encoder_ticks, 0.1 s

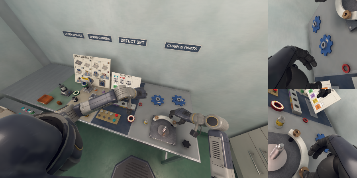R joints 65 22 -64 102 53 -80 -47, 448 -158 981, 7 9 -99, 56 82 12, 35, tips 15 22 125, 24 72 125, 7 72 125, -10 40 66, -21 38 59. L joints 54 53 -89 111 32 -60 -19, 512 116 1053, 51 25 -82, -44 90 0, 35, tips 15 -22 125, 24 -72 125, 7 -72 125, -10 -40 66, -21 -39 60. Torso joints 714. Base. Camera 109 25 1575, 65 21 -73, 31 -95 0
2791,2293,1314,3208,2653,1134,1511,35,15,22,125,24,72,125,7,72,125,-10,40,66,-21,38,59,2659,2646,1036,3315,2416,1369,1828,35,15,-22,125,24,-72,125,7,-72,125,-10,-40,66,-21,-39,60,714,0,0,2048

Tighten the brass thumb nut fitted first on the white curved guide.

2679,2309,1284,3224,2593,1178,1634,35,15,21,125,24,73,125,7,72,125,-10,40,66,-21,39,59,2659,2646,1036,3314,2417,1369,1827,35,15,-22,125,24,-72,125,7,-72,125,-10,-39,65,-21,-39,60,714,0,0,2048
